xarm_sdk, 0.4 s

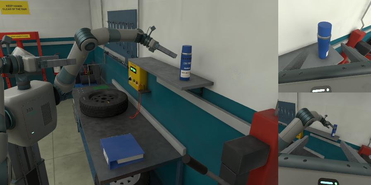R 402 -58 1716, 34 94 -7, 94 -34 5, 128. L 737 526 1653, 88 16 -45, 27 -94 19, 128. Camera 1006 -715 1890, -35 87 -36, 93 37 0
right.set_servo_cartesian([402.4, -58.2, 1716.4, 145.4, -85.1, 104.8])
right.set_gripper_position(850)
left.set_servo_cartesian([737.4, 526.3, 1653.4, 156.9, -60.4, 36.3])
left.set_gripper_position(850)

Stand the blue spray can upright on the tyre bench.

right.set_servo_cartesian([402.8, -59.5, 1716.3, 144.6, -85.1, 105.6])
left.set_servo_cartesian([763.7, 527.4, 1642.8, 180.5, -54.3, 22.5])
